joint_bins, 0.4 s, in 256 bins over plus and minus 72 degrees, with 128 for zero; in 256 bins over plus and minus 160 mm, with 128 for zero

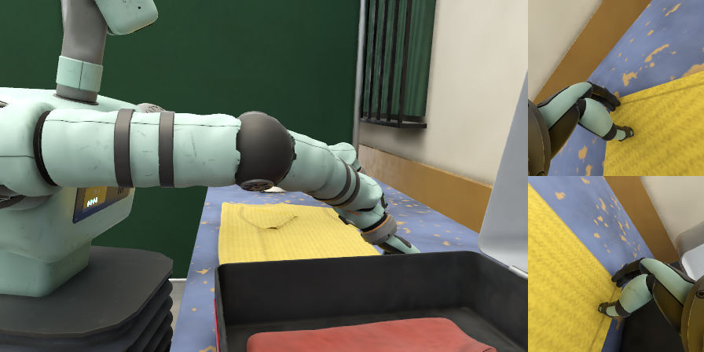R joints 108 12 -103 56 -129 66 -125, 643 73 13, 1 -12 -99, 99 13 0, 42, tips 13 12 104, 18 67 105, 3 67 105. L joints 67 57 -23 25 84 -61 -1, 666 585 13, 0 0 -100, -98 -20 0, 42, tips 12 -11 105, 18 -66 105, 3 -66 105. Torso joints 169. Base. Camera 457 -615 352, -11 98 -19, 99 11 2

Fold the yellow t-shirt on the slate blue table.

127 127 128 126 128 127 127 129 128 129 128 128 128 129 128 128 128 129 127 128 127 128 128 127 115 128 123 127 128 130 128 128 129 128 128 128 128 128
